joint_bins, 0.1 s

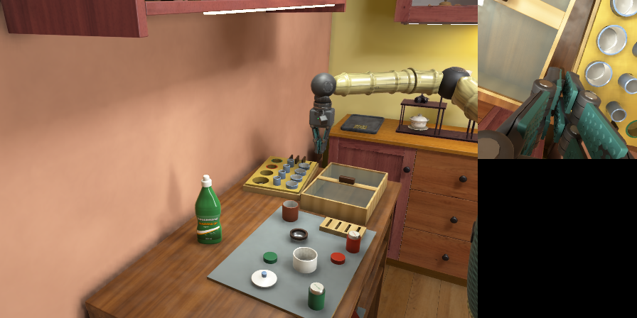R joints 112 58 74 104 103 91 -55, 721 -338 898, -2 1 -100, 99 16 -2, 5. Torso joints 463. Camera 224 939 1408, 52 -77 -38, -83 -55 -2

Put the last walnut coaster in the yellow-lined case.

127 127 127 117 127 129 115 0 128
